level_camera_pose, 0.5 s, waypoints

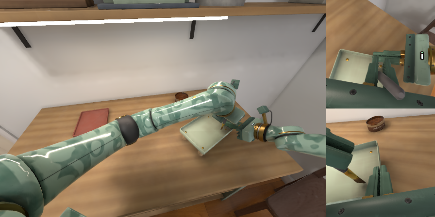R 292 434 367, -53 47 71, 81 1 59, 2. L 267 366 345, 54 75 38, 59 -1 -81, 10. Base. Head 19 43. Camera 498, 0 68 73, 100 0 0
R573608342447547571581501559002 L567592336554575538559499419010 B500500500 E500500

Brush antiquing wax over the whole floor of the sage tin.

R573609342447547571581502559000 L554592353553575539559500419000
